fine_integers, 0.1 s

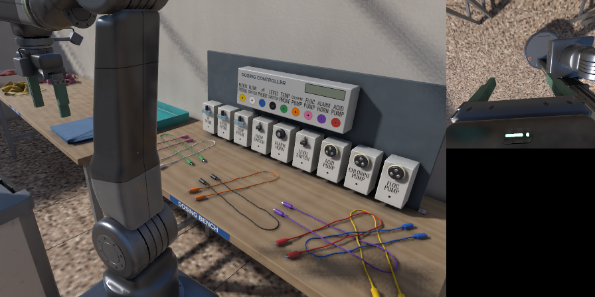R 102 327 401, 0 0 -100, 0 -100 0, 110. Base. Camera -206 -388 615, 73 53 -43, 59 -81 1
10243,32662,40061,31402,-1,19,11000,0,0,0

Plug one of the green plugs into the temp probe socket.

10285,32715,40041,31409,0,8,11000,2798,5329,-354
